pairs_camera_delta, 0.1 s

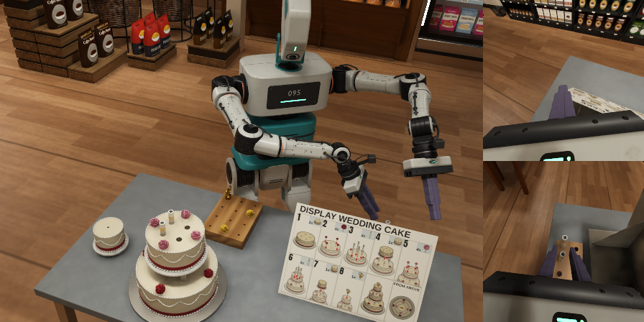R 458 178 1535, 54 79 30, -36 54 -76, 30. L 552 156 1269, 10 99 -14, -97 7 -21, 0. Base. Camera 1979, 4 -81 -59

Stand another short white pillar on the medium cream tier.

R: position x=+0 y=+3 z=+1 rotation rx=-0.1 ry=+0.0 rz=-0.3 | L: position x=+0 y=+0 z=+0 | base forward=+0 left=+0 turn_left=+0.0
